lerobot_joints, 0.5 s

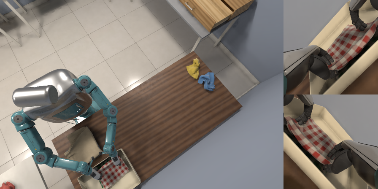R joints 75 12 -85 54 45 -50 47, 660 -82 48, -1 -1 -100, 99 14 -1, 30, tips 15 24 125, 21 70 126, 4 70 126. L joints 63 11 -60 57 29 -58 39, 658 98 48, -1 0 -100, -100 10 1, 30, tips 15 -24 124, 21 -70 125, 4 -70 125. Torso joints 306. Base. Camera 650 355 1487, -24 16 -96, 55 83 0
{"right_j1.pos": 75.0, "right_j2.pos": 12.1, "right_j3.pos": -85.1, "right_j4.pos": 54.3, "right_j5.pos": 45.0, "right_j6.pos": -49.5, "right_j7.pos": 47.4, "right_grip.pos": 32, "right_thumb_x.pos": 15.3, "right_thumb_y.pos": 24.1, "right_thumb_z.pos": 124.8, "right_index_x.pos": 21.1, "right_index_y.pos": 69.5, "right_index_z.pos": 125.6, "right_middle_x.pos": 4.4, "right_middle_y.pos": 69.7, "right_middle_z.pos": 125.7, "left_j1.pos": 63.3, "left_j2.pos": 11.2, "left_j3.pos": -60.0, "left_j4.pos": 57.2, "left_j5.pos": 28.9, "left_j6.pos": -58.1, "left_j7.pos": 38.6, "left_grip.pos": 32, "left_thumb_x.pos": 15.2, "left_thumb_y.pos": -24.3, "left_thumb_z.pos": 124.4, "left_index_x.pos": 21.1, "left_index_y.pos": -69.6, "left_index_z.pos": 125.1, "left_middle_x.pos": 4.1, "left_middle_y.pos": -69.8, "left_middle_z.pos": 125.0, "t1.pos": 306.2, "forward.pos": 0.0, "left.pos": 0.0, "turn_left.pos": 0.0}

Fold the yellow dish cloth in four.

{"right_j1.pos": 77.9, "right_j2.pos": 15.9, "right_j3.pos": -84.8, "right_j4.pos": 63.0, "right_j5.pos": 44.0, "right_j6.pos": -53.6, "right_j7.pos": 50.9, "right_grip.pos": 32, "right_thumb_x.pos": 15.5, "right_thumb_y.pos": 24.3, "right_thumb_z.pos": 124.8, "right_index_x.pos": 21.2, "right_index_y.pos": 69.4, "right_index_z.pos": 125.6, "right_middle_x.pos": 4.3, "right_middle_y.pos": 69.6, "right_middle_z.pos": 125.8, "left_j1.pos": 65.6, "left_j2.pos": 14.4, "left_j3.pos": -61.1, "left_j4.pos": 65.2, "left_j5.pos": 29.4, "left_j6.pos": -62.9, "left_j7.pos": 41.5, "left_grip.pos": 31, "left_thumb_x.pos": 14.9, "left_thumb_y.pos": -23.8, "left_thumb_z.pos": 124.3, "left_index_x.pos": 21.2, "left_index_y.pos": -70.2, "left_index_z.pos": 124.8, "left_middle_x.pos": 4.2, "left_middle_y.pos": -69.6, "left_middle_z.pos": 124.9, "t1.pos": 305.4, "forward.pos": 0.0, "left.pos": 0.2, "turn_left.pos": 0.0}
